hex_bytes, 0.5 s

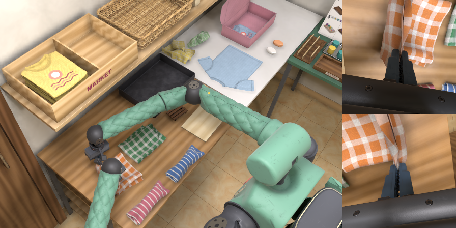R -306 1564 893, -8 99 -7, -74 -10 -66, 4. L -215 1547 793, -7 96 29, 72 -16 68, 3. Base. Camera 2474, 3 80 61, 100 -4 0

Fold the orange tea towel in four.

7F963F8B760D7F47FEFFF7A99CF96FB658128E5F7A7FF802804
